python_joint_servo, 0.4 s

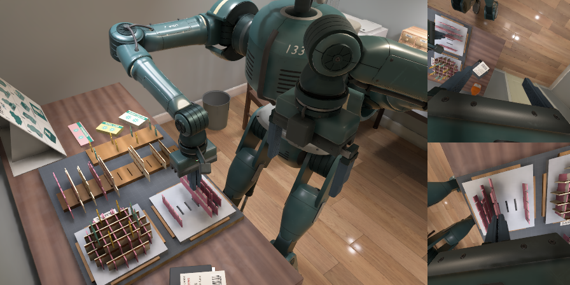R joints 94 17 -107 106 -90 74 8, 378 -15 102, 0 0 -100, 99 -16 0, 2. L joints 132 58 -104 103 -63 106 -133, 395 284 382, 0 0 -100, 0 100 0, 110. Torso joints 393. Base. Camera 778 477 771, -53 -56 -64, -73 69 0
right.servo_j([1.644, 0.303, -1.865, 1.858, -1.578, 1.291, 0.134])
right.gripper.move(0.002)
left.servo_j([2.312, 1.005, -1.811, 1.805, -1.094, 1.858, -2.319])
left.gripper.move(0.110)
torso.move(0.393)
base.move(0.000, 0.000, 0.000)

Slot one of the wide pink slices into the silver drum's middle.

right.servo_j([1.621, 0.302, -1.878, 1.847, -1.593, 1.275, 0.126])
right.gripper.move(0.000)
